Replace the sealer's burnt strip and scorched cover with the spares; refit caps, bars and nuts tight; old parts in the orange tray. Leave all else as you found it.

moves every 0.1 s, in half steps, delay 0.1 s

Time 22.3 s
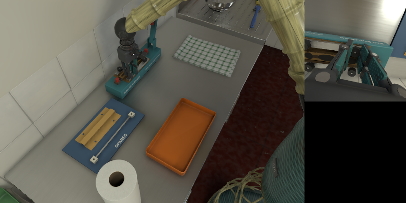C553 R474686443500600501443501418021e569558423

R502500499497380499500
R502500499497380499500e534544582
R502500499497382499500
R502500499497380499500
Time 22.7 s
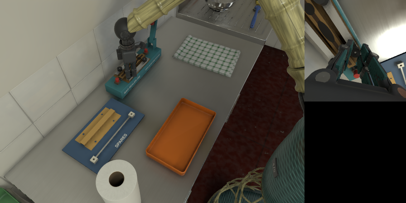C553 R474686443500600501529501404021e576565439

R502500499497382499500
R500500500497382499500e521552564
R500500500497388499500
R501500502497424499500
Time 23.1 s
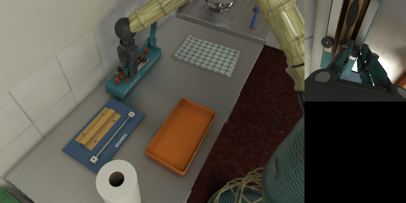C553 R474686443500600501593501462021e581575452

R500500500497470499500
hold
hold
R502500499499548498512
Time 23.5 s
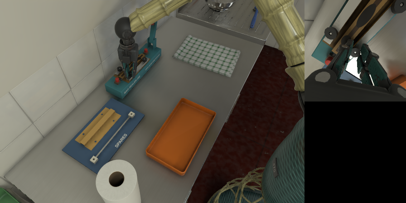C553 R474686443500600500599500485021e582579457

R502500499499596498500e486466464
R502500499502618499500
R500498500502620499500e479456445
R499498498502620499500
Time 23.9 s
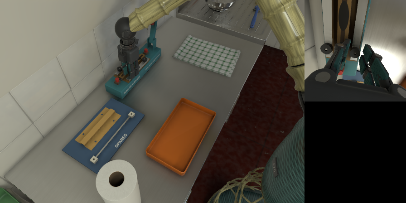C553 R474686443500600500559500419033e579571447

R499498498502620499500
R499498498502620499500e472462433
R501498497500620500500
R502498499500618500500
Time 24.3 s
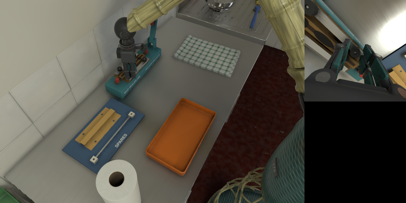C553 R474686443500600500485500401033e575564436

R500500500502620499500
R499500498502618499500
R499498498502618499500e466482422
R502498499502618499500
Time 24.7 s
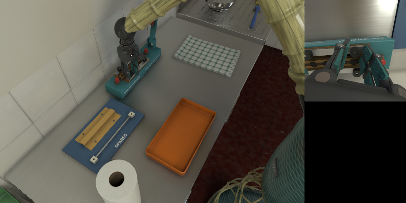C553 R474686443500600500413500450033e567558419

R500500500500620500500
R499500498502618499500
R501500497502618499500
R501500497502618499500e463508420
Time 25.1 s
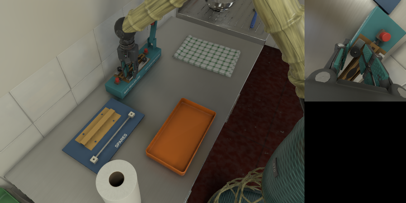C553 R474686443500600500407500537033e559556401

R500500500502608499481
R500500500500530500500
R500500500500438500500
R502500499498388501500
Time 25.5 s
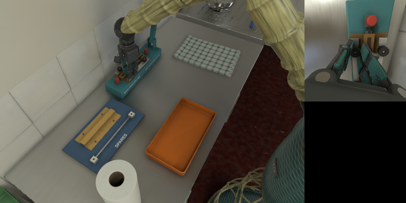C553 R474686443500600500432500573022e554558389

R502500499498378501500e544492590
R502500499498378501500
R502500499498380501504
R502500499497380499500
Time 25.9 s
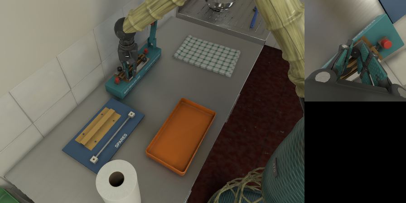C553 R474686443500600501400500493021e561556405

R499500498497380499500e541518594
R500500500497382499500
R502500499497380499500
R502500499496380500500
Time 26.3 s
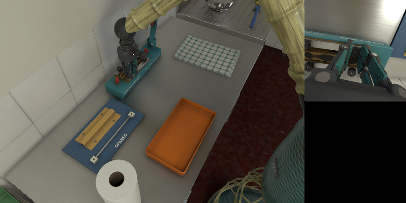C553 R474686443500600501444501417021e569559423

R502500499496382500500e534538587
R502500499497382499500
R500500500497380499500
R500500500497382499500e529550573
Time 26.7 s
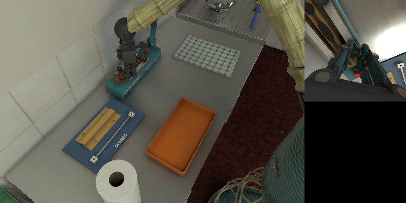C553 R474686443500600501530501405021e576566439

R500500500497382499500
R502500499497382499500
R500500500497390499500
R500500500497424499500e512534537
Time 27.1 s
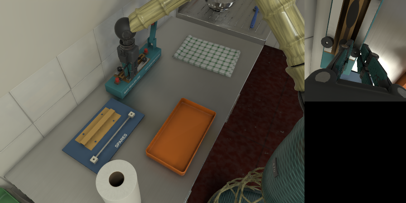C553 R474686443500600501593501462021e581575453

R500500500497470499500
hold
hold
R502500499500548500512
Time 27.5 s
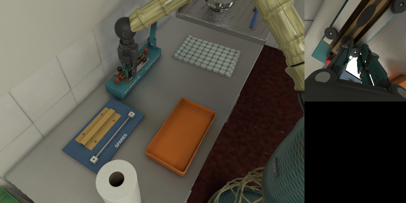C553 R474686443500600500599500485021e582579457

R502500499500596500500
R500500500502616499500e482458450
R499496498502620499500
R501498497502620499500
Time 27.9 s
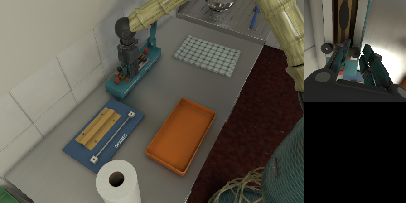C553 R474686443500600500559500419034e579571448

R501498497500620500500e475458438
R501498497500620500500
R500498500502618499500
R500498500502618499500e468468426
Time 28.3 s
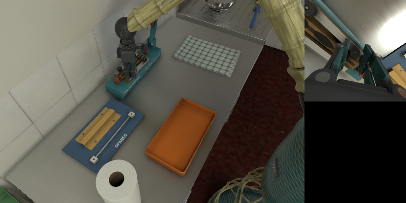C553 R474686443500600500473500404033e573562433

R499500498502620499500
R502500499502620499500
R499498498502618499500
R499498498500618500500e466486422
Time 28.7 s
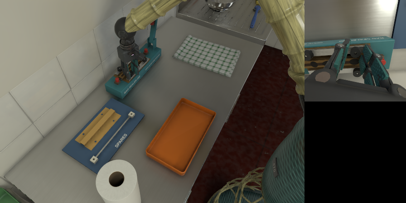C553 R474686443500600500413500451034e568558420

R499500498500618500500
R503500501502618499500
R500500500502618499500e463502417
R498500497502618499500
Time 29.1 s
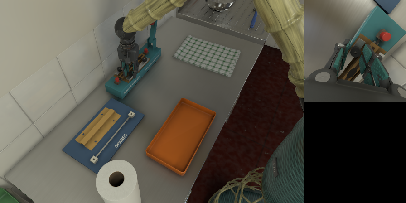C553 R474686443500600500407500538033e560556402

R502500499502606499481
R500498500500530500500
R502500499500438500500
R503500501498390501500e540488581
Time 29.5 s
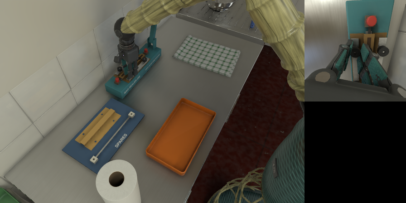C553 R474686443500600500432500573022e554557389

R503500501498378501500
R500500500498376501500
R500500500498378501500e543506593
R500498500498380501500
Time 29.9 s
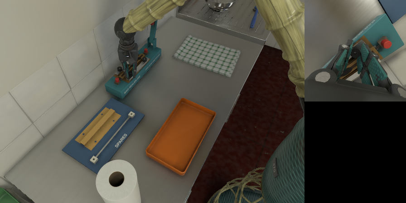C553 R474686443500600501400500493022e562556406

R500498500497380499500
R500498500497382499500e537524592
R500498500497382499500
R500498500497382499500
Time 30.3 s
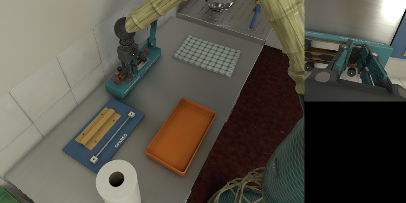C553 R474686443500600501444501417022e570559424

R500500500496380500500
R500500500496382500500e534542582
R500498500496382500500
R500498500496382500500
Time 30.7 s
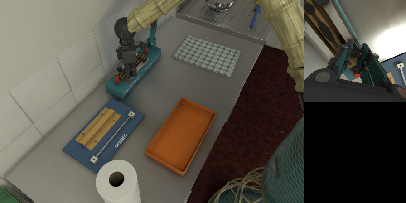C553 R474686443500600501530501404022e576566440

R500498500497382499500e526548564
R500498500498384501500
R500498500497388499500
R500498500497424499500
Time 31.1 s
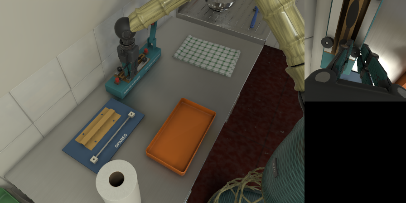C553 R474686443500600500592500462022e581576453

R500498500498470501500
hold
hold
R502500499500548500511e495486487
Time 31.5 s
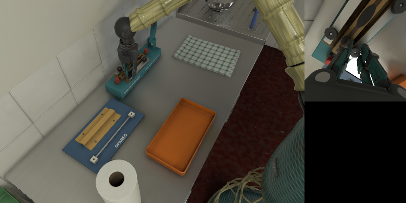C553 R474686443500600500599500485022e583579457

R502500499500594500500
R501498497502612499500
R498496497502616499500e480458447
R498498497502618499500
